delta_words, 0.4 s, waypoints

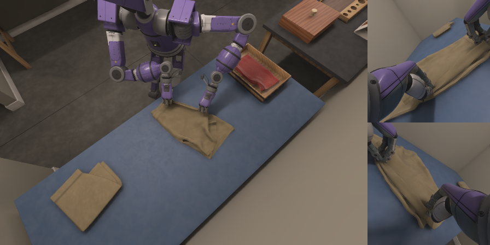R -123 1026 575, -7 100 -7, 0 -7 -100, 0, tips 11 50 120, 22 55 125, 3 59 126, -12 50 122. L 85 1026 515, -9 98 -17, 44 19 88, 0, tips 16 -46 122, 21 -56 126, 3 -53 124, -13 -49 122. Base. Camera 1059, -3 92 38, 100 3 0

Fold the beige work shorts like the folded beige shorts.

R right 5 down 2 near 1t505500500i499495497m501495497r500506500 L right 5 down 4 away 1 tipaway 3 tipright 1t501496498i499507497m501500499r500494500 B500500500
